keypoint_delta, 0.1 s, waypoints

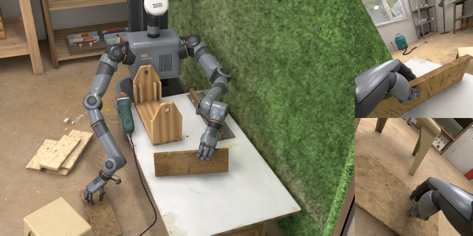R -384 1668 1565, 0 100 0, -90 0 -43, 29, tips 15 27 126, 26 70 127, 6 75 128, -15 80 124. L 115 1298 1494, -36 92 -13, 5 16 99, 10, tips 17 -31 124, 25 -58 124, 6 -57 124, -13 -56 121. Base. Camera 1711, 1 59 81, 100 -1 0

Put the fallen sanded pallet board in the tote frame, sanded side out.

R501500500560499529440499472t499443487i506553485m500552484r495547483 L500499500500499490501502509t504465485i499517493m500515491r499503499 B500500500
